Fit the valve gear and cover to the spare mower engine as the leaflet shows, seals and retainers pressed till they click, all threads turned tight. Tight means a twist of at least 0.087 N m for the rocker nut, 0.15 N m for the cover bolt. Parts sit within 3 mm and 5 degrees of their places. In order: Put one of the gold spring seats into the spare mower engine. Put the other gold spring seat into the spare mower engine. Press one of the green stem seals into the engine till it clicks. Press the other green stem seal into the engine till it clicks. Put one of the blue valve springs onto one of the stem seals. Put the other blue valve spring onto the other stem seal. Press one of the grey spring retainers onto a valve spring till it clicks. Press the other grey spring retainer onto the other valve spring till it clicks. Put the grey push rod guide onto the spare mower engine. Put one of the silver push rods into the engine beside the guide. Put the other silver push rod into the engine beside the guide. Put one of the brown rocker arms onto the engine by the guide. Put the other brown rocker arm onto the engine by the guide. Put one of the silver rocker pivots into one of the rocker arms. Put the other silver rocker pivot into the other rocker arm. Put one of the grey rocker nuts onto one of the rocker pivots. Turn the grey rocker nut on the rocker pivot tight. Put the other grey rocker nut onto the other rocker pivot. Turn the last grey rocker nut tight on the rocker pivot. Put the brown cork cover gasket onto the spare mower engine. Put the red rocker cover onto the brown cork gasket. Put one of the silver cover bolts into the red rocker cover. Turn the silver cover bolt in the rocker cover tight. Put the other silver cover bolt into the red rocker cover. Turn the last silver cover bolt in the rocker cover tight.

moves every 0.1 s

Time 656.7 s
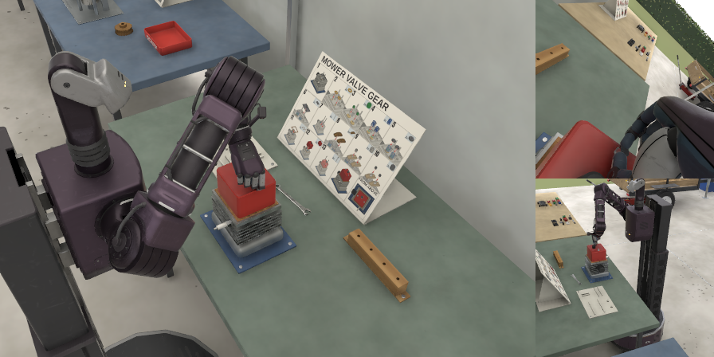C545 R493719464501600499544499410002t516528590i516546591m506538553r491536547l482535543e486632436

R499499502500523501500t499500500i501500500r500499500
R499500501500507501500t499497500i501502500
Rt499495500i501504499
hold
Ri500502500
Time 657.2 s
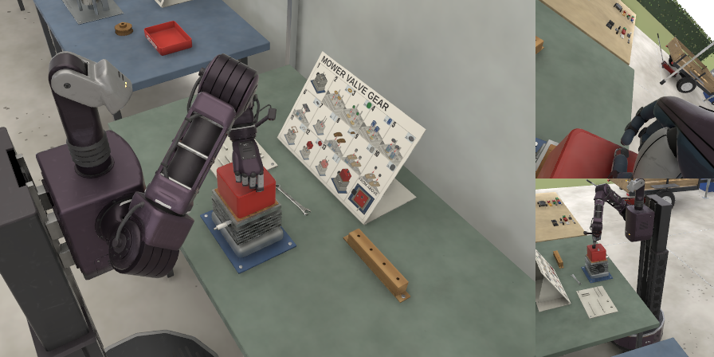C545 R493719464501600500525499403007t515526590i517551590m506538553r491535547l482535543e483631438

Rt500497500
Rt500496501
R499500502500486501500e505500496
R499500501499465501500t500495501e516501489
R499500501499449500500e524502482
R500500501500442500500t500499500i500502500m500499502r500500501l500500501e526503479
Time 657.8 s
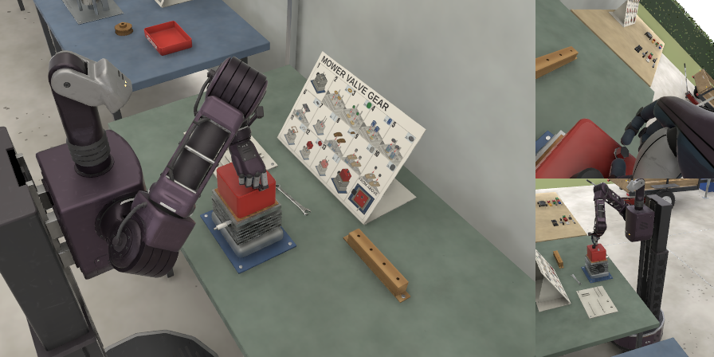C545 R493719465500600499559499419011t515521591i517551591m506538553r491535547l482535543e488632435

R500500501500441500500t500503500i499503500m500499505r500499503l500499503e526503476
R500500501500443500500m500498506r500501504e514494476
R500499501500442500500t500503500i498501501m500499506r500499505l501498504e506486474
R500499501500442500500m500500505l500500503
R499499500500442500500r500499503e523499461
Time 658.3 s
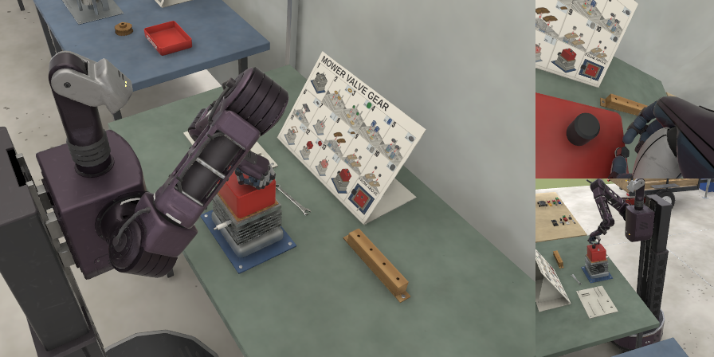C545 R494719465500600499600500506008t515525591i515554592m506536560r492534553l482533547e496629422

R500500501500443501500l500500501e534511453
R501500501500442501500r500500502l500500501
R501500501500443500500
R500500501500444500500l500500501
R499500502500444500500e520520453
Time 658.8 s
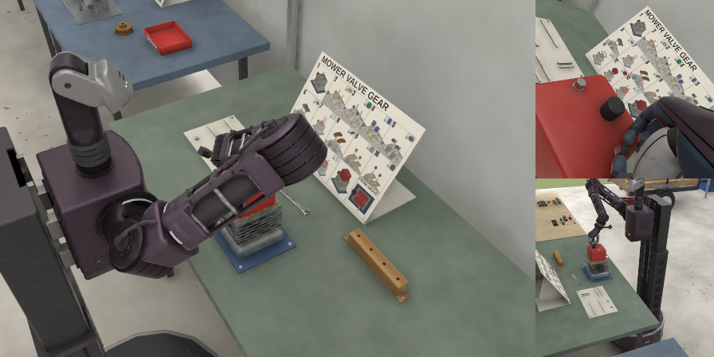C545 R494719465500600499560501580008t515525591i515554592m506537562r492533555l482534549e510634399

R500500502500453501500
R501500502501468501500e504505483
R501499503501480501500
R499500502500485500500
R498500501499486500500i500501500
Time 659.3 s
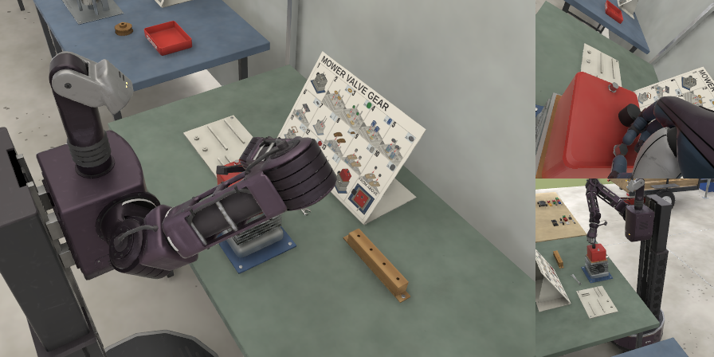C545 R494719465500600500500500600007t515525591i515552592m506537562r492534555l482533549e511636391

R497500501499486500500e485481513
R498500502499486500500i500502500
R498501503500486500500i500503500
R499501504500482500500
R500501503499472500500i499504501e545573470
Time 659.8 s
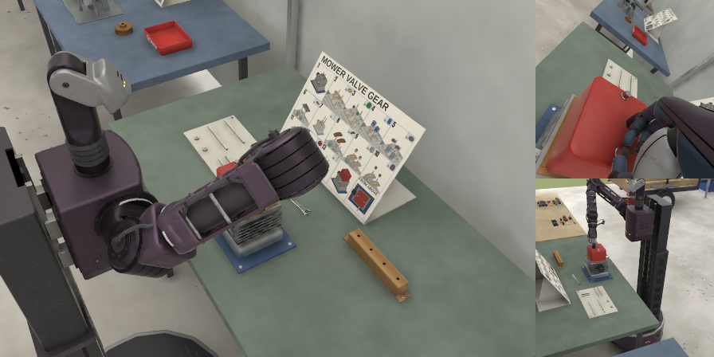C545 R493718466501600500474500597007t515525591i515551590m506537562r492534555l482533549e512636391

R500501502499464500500i499505502e540582480
R500501501499456501500
R498501500499449501500
R497500500499457501500i500499500
R497499500500476500500
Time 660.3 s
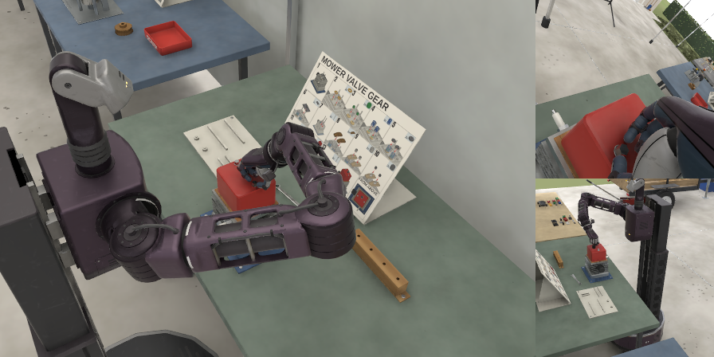C545 R493719466500600500418500557009t515525591i514556592m506537562r492534555l482533549e524666391

Ri500498500
R499500500500499500500
hold
R499500501
R498500501500495500500
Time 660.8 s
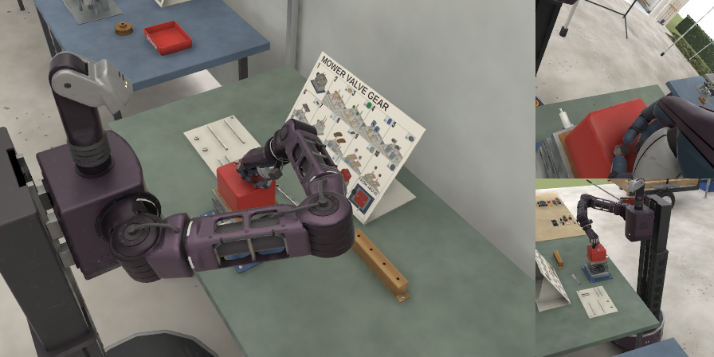C545 R493719466500600500414500551008t515525591i515554592m506537562r492534555l482533549e524667392

R498500500500477499500
R498500500499462500500
R498500501499469500500e499507524
R498500501500486500500
hold
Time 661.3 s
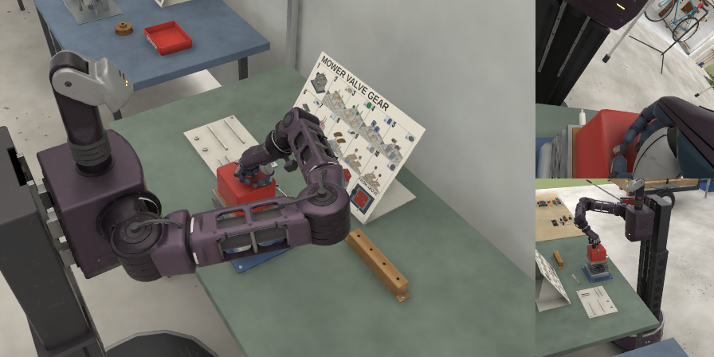C545 R493719466500600500401500515008t515525591i515554592m506537562r492534555l482533549e524670401

R499499499
hold
R499500501499503500500
R499500501499508500500i500498500l501499501
R499500500500509500500t500504500i501494500
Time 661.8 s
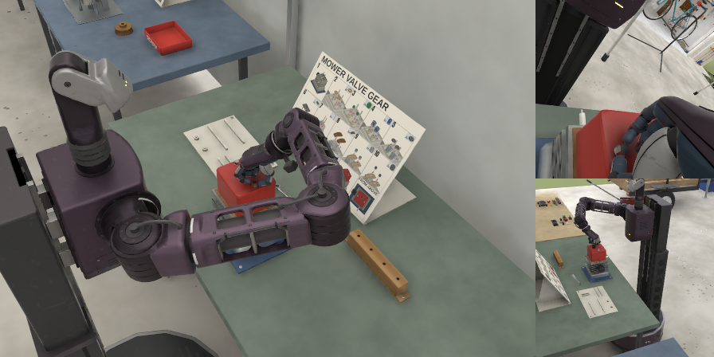C545 R493719466500600499402500519008t515525591i515554592m506537562r492534555l482533549e524670400

hold
Ri501494500
Rt500502500i500499499
Rt500498499i500498498
Rt500502498i501495497r500500499l500500499
Rt501505497i502492496m500500497r500500498l500500498
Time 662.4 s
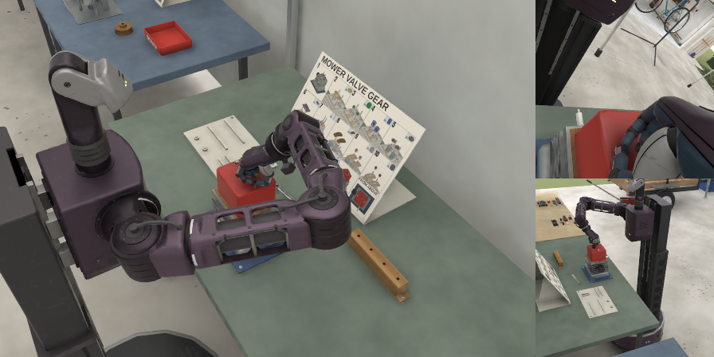C545 R493719466500600500403500523003t515528590i515549592m506537562r492533555l482533550e525670398

Rt501507497i502490495r500500497l501500498
R500500500500514500500l501500498
R500500500500534499500t500507497i501490495m500500497r500500498l501500498e499486475
R501499499500550499500r500500498l500500498
R501499499500556499500t501507497m500500497r500500498l500500498
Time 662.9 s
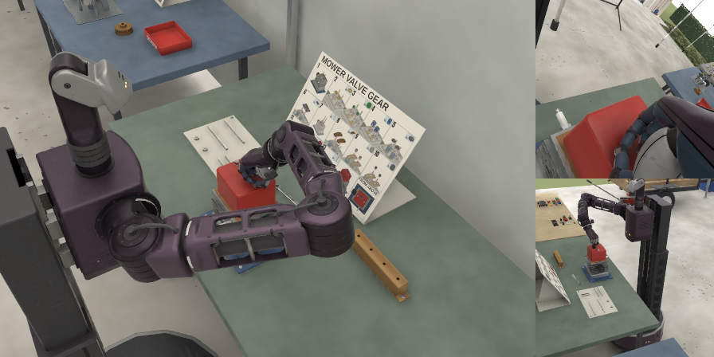C545 R493719466501600499424501565002t514529590i515548592m506537557r492533551l483533546e524665391

R501499499501552500500m500500497r500500498l500500498e489462476
R500500499501544500500e484453490
R500500499501538500500m500500498r500501498l500501498
R500500499500536500500e485465504
R499500498500535501500e497493500
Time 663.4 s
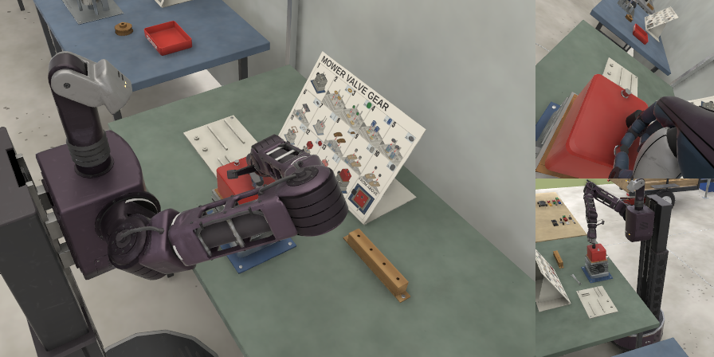C545 R494719466501600499484501599002t514529590i515548593m506537554r492534549l482534544e518646386

R499500499500536500500i502490494m500501499r500501499l500501499e507514500
R499500499500539500500
R499500499500547499500
R499499499500554499500e496493537
R498499499501557499500r499501499l500501500e483474551
